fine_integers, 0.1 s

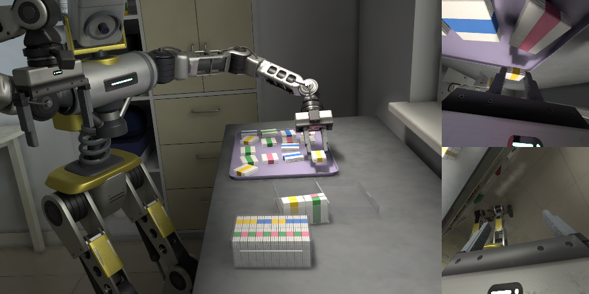R 316 -342 309, 0 0 -100, 0 -100 0, 110. L 511 363 55, 37 -60 -71, 86 50 3, 38. Base. Camera 1012 -796 518, -56 76 -33, 82 57 -8
31619,-34198,30851,31399,-9,-12,11000,51093,36305,5465,12160,20838,-4667,3772,0,0,0

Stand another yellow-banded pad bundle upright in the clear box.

31619,-34211,30848,31400,-9,-10,11000,51226,35140,8050,13363,19977,-4072,3681,-11,-1,1
